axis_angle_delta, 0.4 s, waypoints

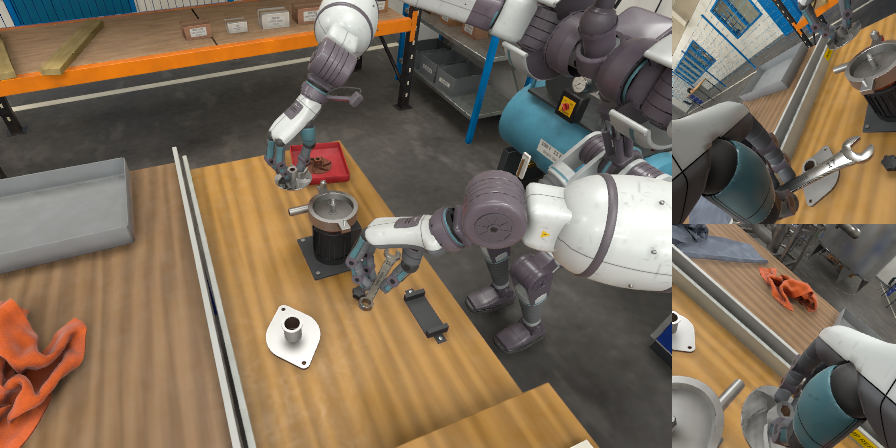R 856 -90 928, 0 -2 -100, 98 19 0, 15, tips 21 41 152, 29 78 155, 5 73 154. L 818 300 942, 20 3 -98, -70 70 -13, 10, tips 22 -43 153, 30 -73 154, 6 -74 154. Base. Camera 1071 723 1528, -27 -68 -68, -93 36 2

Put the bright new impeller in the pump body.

right position: -6.0 8.2 1.5; rotation: 0.05 0.25 0.97 1.8; gripper: 0.1; thumb: 0.4 2.2 -0.8; index: 0.0 -1.7 -0.6; middle: 0.1 -0.7 -0.3
left position: 0.0 0.0 0.0; rotation: -0.15 0.00 -0.99 0.5; gripper: 0.0; thumb: 0.3 -1.8 -0.6; index: -0.1 1.2 -0.4; middle: 0.0 0.6 -0.2
base: 0.0 0.0 0.0
